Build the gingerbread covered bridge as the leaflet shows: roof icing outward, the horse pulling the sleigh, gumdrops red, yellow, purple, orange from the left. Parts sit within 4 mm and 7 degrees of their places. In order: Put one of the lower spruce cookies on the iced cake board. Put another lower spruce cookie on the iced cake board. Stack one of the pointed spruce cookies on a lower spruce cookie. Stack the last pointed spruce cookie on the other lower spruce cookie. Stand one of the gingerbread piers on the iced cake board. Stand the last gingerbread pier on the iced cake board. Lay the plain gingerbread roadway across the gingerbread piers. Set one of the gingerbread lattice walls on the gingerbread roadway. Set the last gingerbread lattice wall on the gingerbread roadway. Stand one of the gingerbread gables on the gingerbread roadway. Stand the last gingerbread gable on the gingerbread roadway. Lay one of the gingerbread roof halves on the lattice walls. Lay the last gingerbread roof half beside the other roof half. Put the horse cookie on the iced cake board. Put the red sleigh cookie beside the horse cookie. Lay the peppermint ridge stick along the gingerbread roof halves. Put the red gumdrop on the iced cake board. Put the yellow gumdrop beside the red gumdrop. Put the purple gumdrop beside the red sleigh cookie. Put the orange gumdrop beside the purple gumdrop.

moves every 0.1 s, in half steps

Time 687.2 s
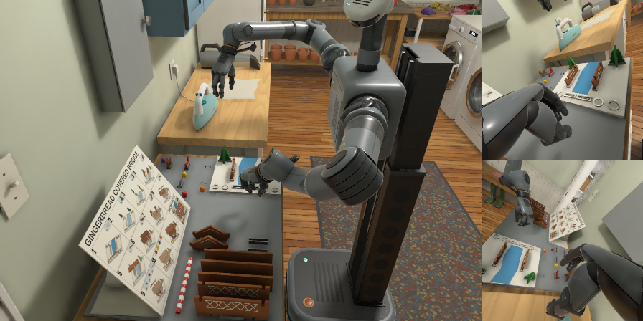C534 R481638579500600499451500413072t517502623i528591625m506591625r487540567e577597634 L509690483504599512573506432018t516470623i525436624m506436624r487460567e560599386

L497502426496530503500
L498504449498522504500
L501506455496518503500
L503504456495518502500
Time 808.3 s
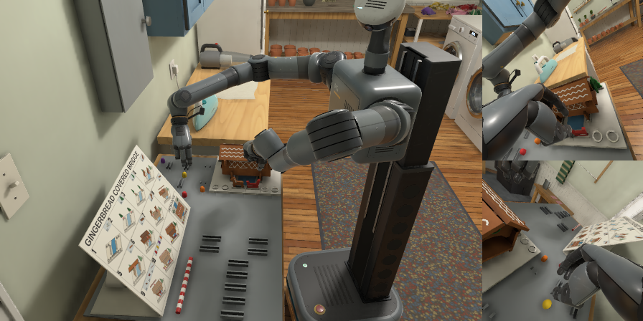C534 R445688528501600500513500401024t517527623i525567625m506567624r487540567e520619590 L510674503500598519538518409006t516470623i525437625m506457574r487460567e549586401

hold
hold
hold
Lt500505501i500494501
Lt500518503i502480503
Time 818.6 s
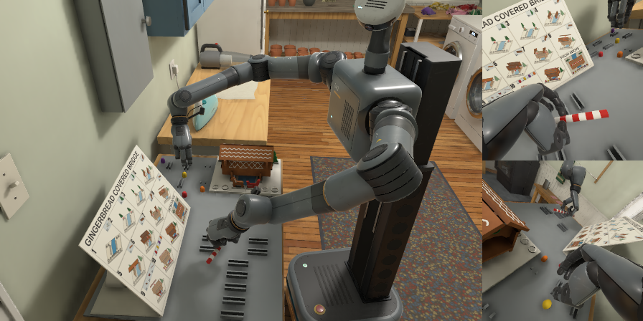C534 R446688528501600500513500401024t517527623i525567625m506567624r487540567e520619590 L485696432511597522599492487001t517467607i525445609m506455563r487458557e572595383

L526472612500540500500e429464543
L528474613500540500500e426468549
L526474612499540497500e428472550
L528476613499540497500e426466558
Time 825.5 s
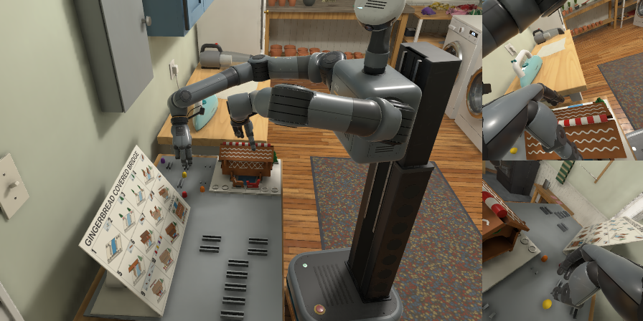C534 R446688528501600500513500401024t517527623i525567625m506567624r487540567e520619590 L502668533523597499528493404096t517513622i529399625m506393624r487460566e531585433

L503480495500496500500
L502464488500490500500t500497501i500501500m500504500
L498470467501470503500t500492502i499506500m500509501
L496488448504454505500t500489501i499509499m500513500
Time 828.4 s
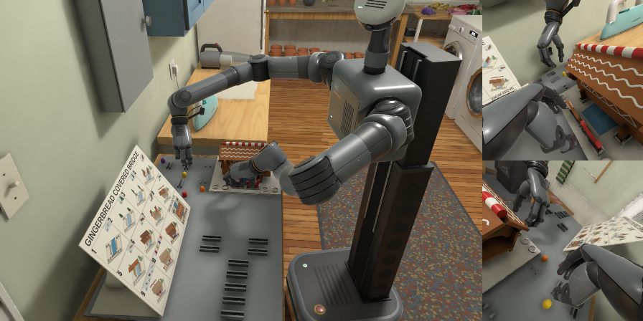C534 R446688528501600500513500401024t517527623i525567625m506567624r487540567e520619590 L496696502501596526598505481055t517489624i527418625m506417625r487460566e543615403

L503502504
hold
hold
hold
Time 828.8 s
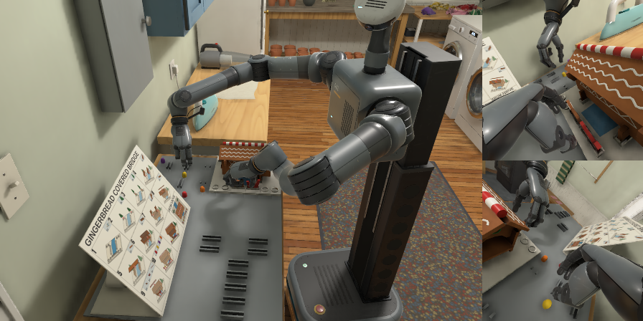C534 R446688528501600500513500401024t517527623i525567625m506567624r487540567e520619590 L496696502500597526598505481055t517489624i527418625m506417625r487460566e543616404

hold
hold
R504508484497504501500
R504518463497508501500 L504500497
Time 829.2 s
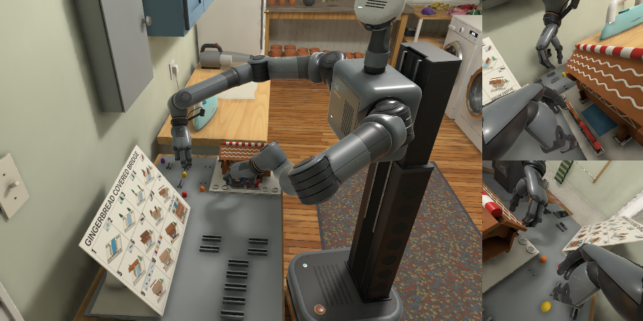C534 R446690525501600499511499401024t517527623i525567625m506567624r487540567e520619589 L496696502500597526598505481055t517489624i527418625m506417625r487460566e543616404

R504528443496514500500 L501494482
R504534425496518500500 L499488463498502499500t500498500i500503500m500503500
R503536420495518502500 L494482444495506502500t500492500i499508500m500508500e521458473
R503534424495518502500 L488480430490514501500t500488500i499512500m500512500e525444470
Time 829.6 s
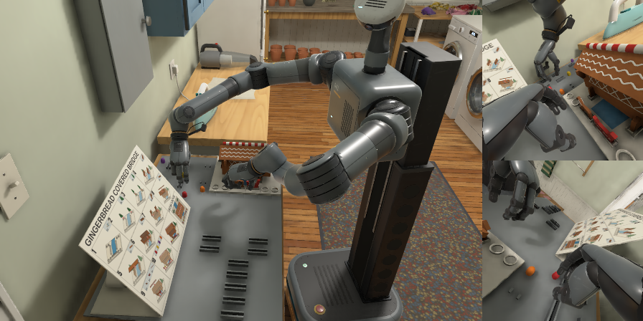C534 R445697509501600495498495400024t517527623i525567625m506567624r487540567e518624583 L495692492500597523597505477045t517485624i526423625m506423625r487460566e547611399

R504528443495514502500 L482484411486520504500t500489500i499512500m500512500e534442471
R505518462496510503500 L479490396484522505500t500491500i500505500m500505500e538438473
R505506482 L479492388482522504500t500497500i500504500m500504500e536442479
L478492390482522504500t500501500i500501500m500501500
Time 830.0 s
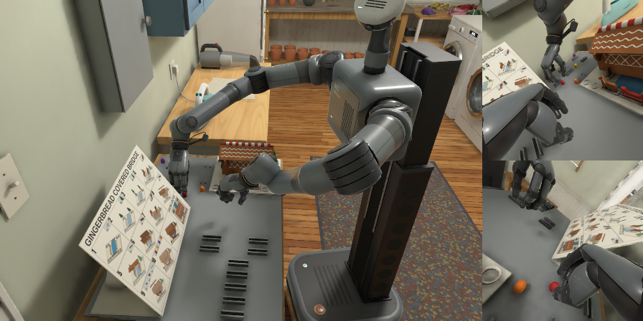C534 R445700502500600493492493401024t517527623i525567625m506567624r487540567e517626579 L490689469500599511592504460027t517475624i525432625m506431625r487460566e557598391

L479494396483522502500t500497499i500504499m500504499
L481494405485520503500t500498500i500501500m500501500
L486496429489516503500t500496499i500501500m500502500
L492500452493510501500t500499500i500499500m500499500
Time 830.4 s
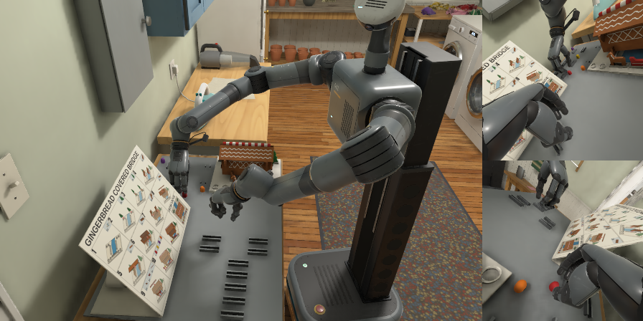C534 R445700502500600493492493401024t517527623i525567625m506567624r487540567e517626579 L485688450498600502585502448023t517473623i525434624m506434624r487460566e565589388

L497502476496504500500i500499500
L502502492
L504502500498500499500
hold
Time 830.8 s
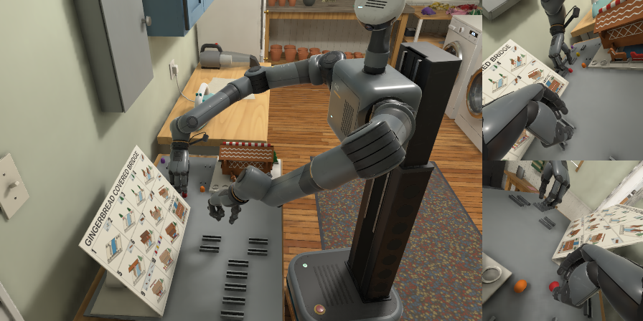C534 R445700502500600493492493401024t517527623i525567625m506567624r487540567e517626579 L485687448499600500585501447024t517473623i525433624m506433624r487460566e565587389

hold
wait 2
L505504503
R504498502 L507504504
hold
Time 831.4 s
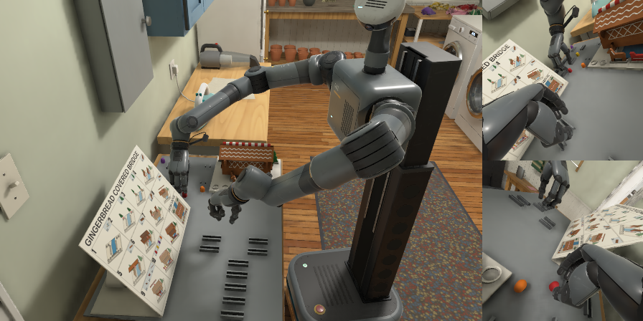C534 R445700502500600493492493401024t517527623i525567625m506567624r487540567e517626579 L485688449499600500585501447024t517473623i525433624m506433624r487460566e565587389

R504498500
hold
hold
R504510500
R507520499502502501500
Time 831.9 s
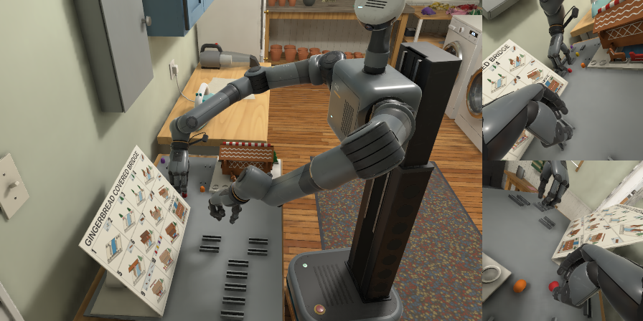C534 R445701502500600493493493401024t517527623i525567625m506567624r487540567e517627578 L485688449499600500585501447024t517473623i525433624m506433624r487460566e565587389

R507524499
R504520500t500502500i500497500m500498500
R506512501t500504500i500495500m500496500
R506506501i500495500m500495500
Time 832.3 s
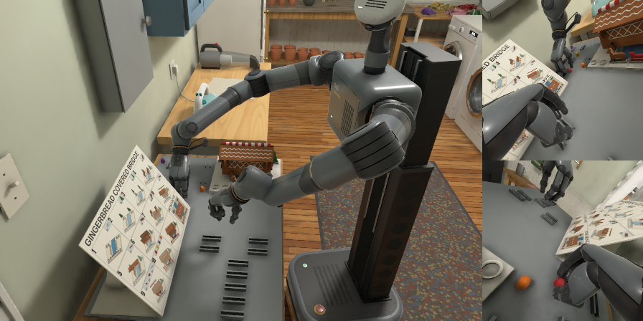C534 R445706502500600494492494401020t517529623i525564625m506566624r487540567e517629577 L485688449499600500585501447024t517473623i525433624m506433624r487460566e565587389

Rt500503500i499495500m500495500
Rt500503500i500496500m500495500
Ri500497500m500496500
Rt500499500m500500499
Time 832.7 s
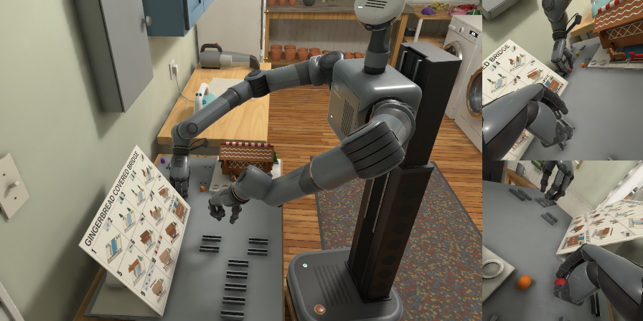C534 R445706501500600494492494401012t517531623i525560625m506560625r487540567e517630576 L485688449499600500585501447024t517473623i525433624m506433624r487460566e565587389

Rt500504499i500497499m500499499r500500498
R505498503t501507498i500496499m500498499r500500497
Rr500500497
Rt501505499i500497499r500500497
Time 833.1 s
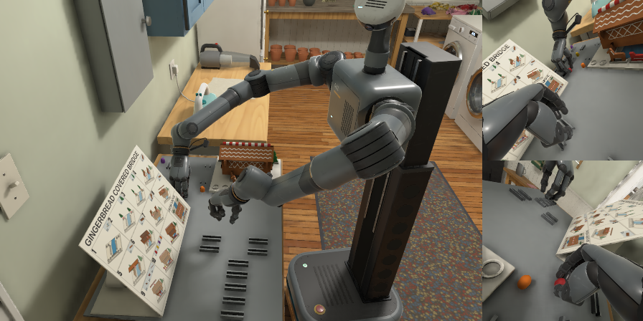C534 R445706502500600494492494401011t517532623i525559625m506560624r487540564e517630577 L485688449499600500585501447024t517473623i525433624m506433624r487460566e565587389

Rr500500497
Rt500504499r500500497
R506494501
R511478501500496500500r500501498e491494475
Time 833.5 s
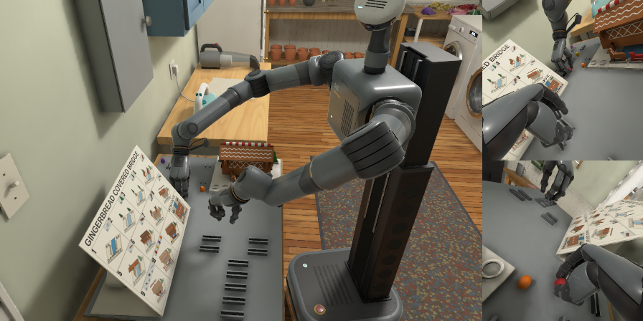C534 R445706502500600494492494401011t517532623i525559625m506560624r487540561e517629577 L485688449499600500585501447024t517473623i525433624m506433624r487460566e565587389

R520462504500490500500e494484490
R552458510499474502500e501488512
R585462514499456502500e507492524
R603464520500446500500e506494522
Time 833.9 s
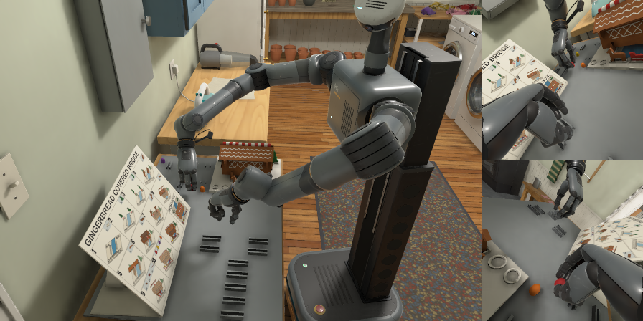C534 R455698503500600493511493401011t516532623i525559625m506560624r487541560e519625585 L485688449499600500585501447024t517473623i525433624m506433624r487460566e565587389

R605468520501444498500t501506499m500497499r500501499e507494517
R580492521501458498500i500496499
R548518521501476498500t501507499r500501498
R522532526501488498500t501507498i500495499m500496499
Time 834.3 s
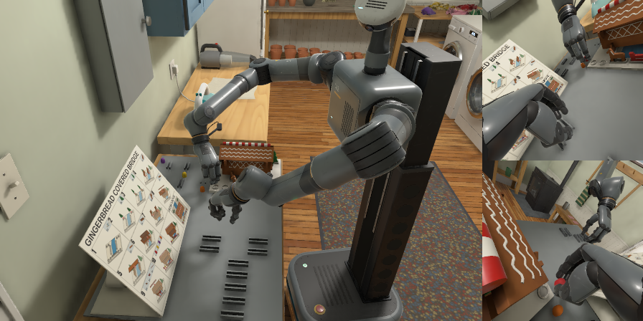C534 R472696508502600494541494409011t517532623i525559625m506560624r487542558e522623592 L485688449499600500585501447024t517473623i525433624m506433624r487460566e565587389

R509530525r500501498
R504518518t501507498
R503506506
hold
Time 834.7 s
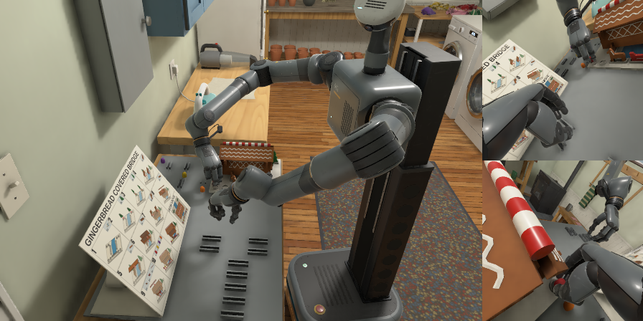C534 R473700512503600494543493410010t517532623i525558625m506559624r486543556e523625593 L485688449499600500585501447024t517473623i525433624m506433624r487460566e565587389

hold
hold
R504504500498502499500
R504508500496502500500
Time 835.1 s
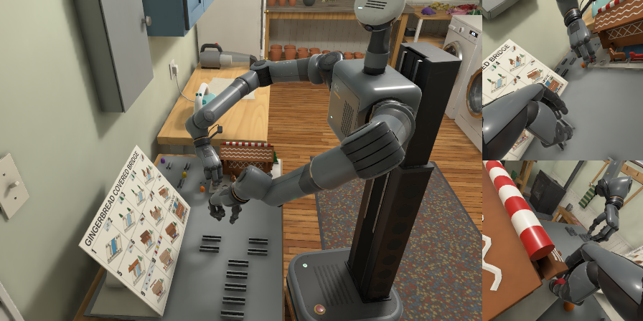C534 R473701511504600494542493410010t517532623i525558625m506559624r486543556e523626593 L485688449499600500585501447024t517473623i525433624m506433624r487460566e565587389

R504510500
R504510500
R504508502
R504508502
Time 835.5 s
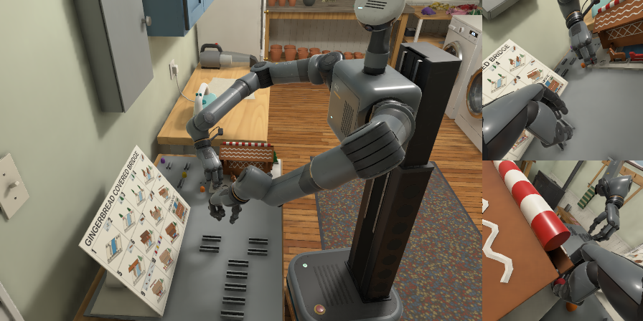C534 R473702511504600492542492410010t517532623i525558625m506559624r486543556e523627593 L485688449499600500585501447024t517473623i525433624m506433624r487460566e565587389

hold
hold
hold
Rt501504499i500498499m500498499
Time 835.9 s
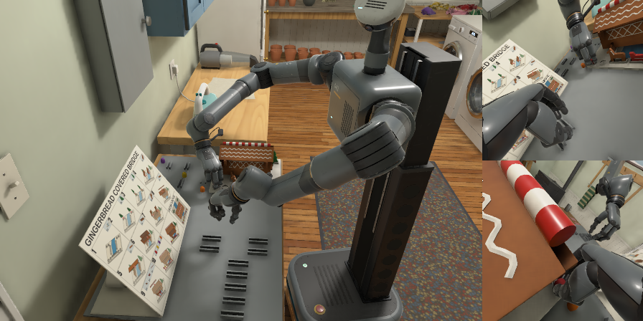C534 R473703511504600492542492410010t517532623i525559625m506559624r486543556e523627593 L485688449499600500585501447024t517473623i525433624m506433624r487460566e565587389

Rt500501500i500499500m500499500
Rt500499500i500501500m500501500
Rt500498500i500502500m500502500
Rt500498500i500502500m500503500
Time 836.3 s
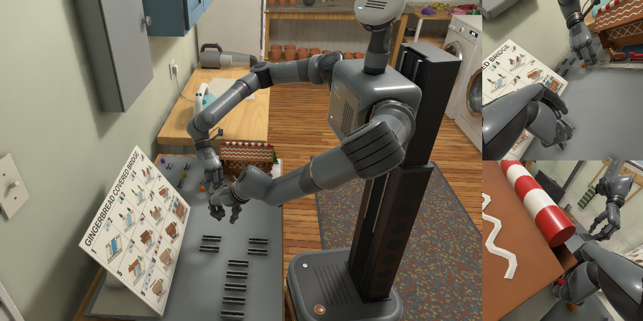C534 R473703511504600492542492410014t517530624i525560625m506561625r486543556e523627593 L485688449499600500585501447024t517473623i525433624m506433624r487460566e565587389

Rt500497500i500503500m500503500
Rt500498500i500504500m500503500r500499502
Rt500501500i500504500r500498506
Rt500501500r500497507
